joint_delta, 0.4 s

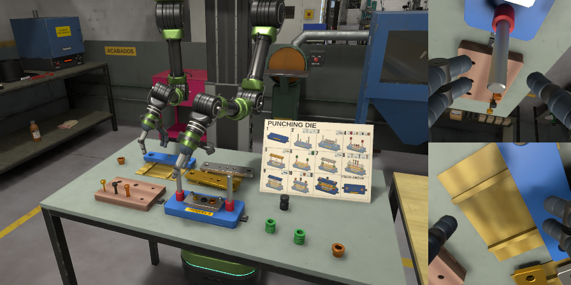R joints -14 -15 125 -25 -78 -143, 412 -188 983, 0 -1 -100, -90 43 0, 81, tips 0 -50 146, 12 49 147, -12 49 147. L joints -12 21 89 7 -67 -153, 648 34 1033, 1 -42 -91, 99 11 -5, 51, tips 0 35 145, 12 -34 146, -12 -34 147. Torso joints 754. Base. Camera 1504 453 1540, -87 -29 -40, -31 95 -2

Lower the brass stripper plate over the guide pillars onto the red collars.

R331589407451456599501t500500500i500501500m500500500 L525596429419462560501t500500500i500500500m500500500 B500500500
